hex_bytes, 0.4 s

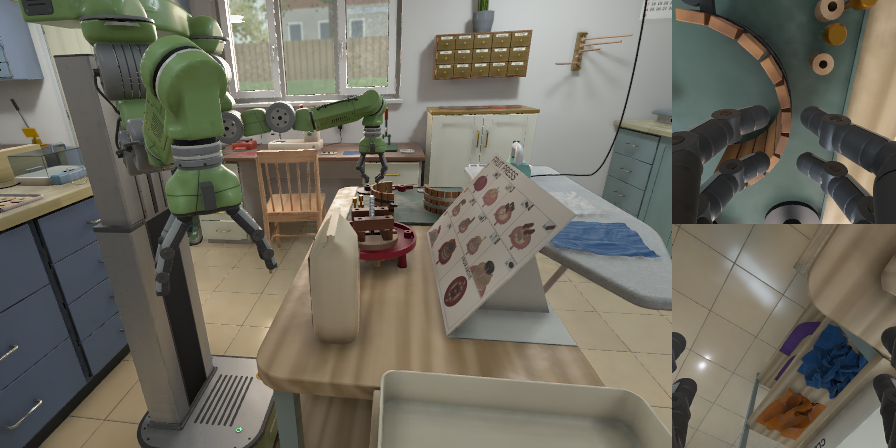R -179 246 468, 0 100 0, 90 0 44, 126, tips 18 -74 147, 18 74 147, -18 74 147, -18 -74 147. L 118 336 1287, 0 100 0, -99 0 10, 20, tips 19 18 146, 18 -18 146, -18 -17 146, -18 17 146. Base. Camera 462, -1 37 93, 100 3 0

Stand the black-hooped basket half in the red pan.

80080080080080080000080080080080080080080080080080080080080B7F697F800800800D72800800800800800800800800800800800800800800800
